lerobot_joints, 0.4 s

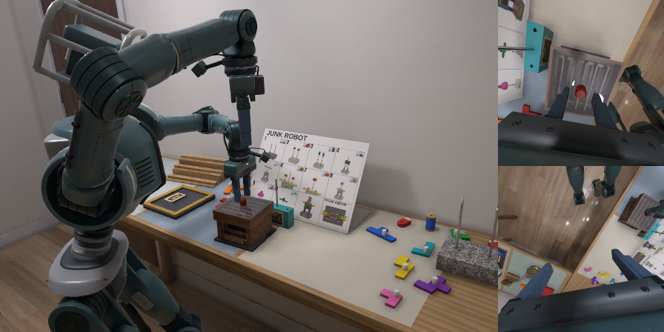R joints 153 35 -119 95 -41 99 -130, 377 -177 451, 0 0 -100, 0 100 0, 110. L joints 78 49 -78 124 -96 96 37, 366 170 148, 0 0 -100, -60 -80 0, 42. Torso joints 394. Base. Camera 354 -1004 682, 3 94 -35, 100 -6 -6
{"right_j1.pos": 152.6, "right_j2.pos": 35.4, "right_j3.pos": -119.3, "right_j4.pos": 95.2, "right_j5.pos": -41.4, "right_j6.pos": 99.0, "right_j7.pos": -129.6, "right_grip.pos": 100, "left_j1.pos": 77.6, "left_j2.pos": 49.3, "left_j3.pos": -78.5, "left_j4.pos": 124.1, "left_j5.pos": -95.7, "left_j6.pos": 96.1, "left_j7.pos": 36.9, "left_grip.pos": 38, "t1.pos": 393.6, "forward.pos": 0.0, "left.pos": 0.0, "turn_left.pos": 0.0}

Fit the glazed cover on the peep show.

{"right_j1.pos": 152.4, "right_j2.pos": 35.7, "right_j3.pos": -119.5, "right_j4.pos": 96.2, "right_j5.pos": -41.7, "right_j6.pos": 98.3, "right_j7.pos": -129.3, "right_grip.pos": 100, "left_j1.pos": 85.6, "left_j2.pos": 44.2, "left_j3.pos": -75.0, "left_j4.pos": 126.2, "left_j5.pos": -85.6, "left_j6.pos": 101.5, "left_j7.pos": 45.1, "left_grip.pos": 38, "t1.pos": 398.8, "forward.pos": -0.1, "left.pos": -0.2, "turn_left.pos": 0.0}
